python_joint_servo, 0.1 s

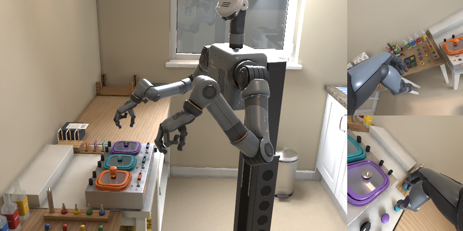R joints -4 50 -20 122 19 -66 44, 507 -294 1027, 0 0 -100, 100 -7 0, 42, tips 17 17 124, 26 76 125, 6 76 125, -13 41 66. L joints 6 37 29 130 46 -107 7, 454 436 1240, 0 -1 -100, -100 -1 0, 36, tips 17 -20 124, 26 -73 124, 6 -73 124, -13 -40 67. Torso joints 843. Base. Camera 734 1464 1767, -25 -90 -36, -96 26 1
right.servo_j([-0.069, 0.868, -0.345, 2.135, 0.339, -1.150, 0.769])
right.gripper.move(0.042)
right.move_thumb(0.017, 0.017, 0.124)
right.move_index(0.026, 0.076, 0.125)
right.move_middle(0.006, 0.076, 0.125)
right.move_ring(-0.013, 0.041, 0.066)
left.servo_j([0.102, 0.643, 0.513, 2.268, 0.805, -1.859, 0.117])
left.gripper.move(0.036)
left.move_thumb(0.017, -0.020, 0.124)
left.move_index(0.026, -0.073, 0.124)
left.move_middle(0.006, -0.073, 0.124)
left.move_ring(-0.013, -0.040, 0.067)
torso.move(0.843)
base.move(0.000, 0.000, 0.000)

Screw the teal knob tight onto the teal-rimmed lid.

right.servo_j([-0.123, 0.871, -0.332, 2.026, 0.346, -1.003, 0.714])
left.gripper.move(0.037)
left.move_thumb(0.016, -0.021, 0.124)
left.move_middle(0.006, -0.074, 0.124)
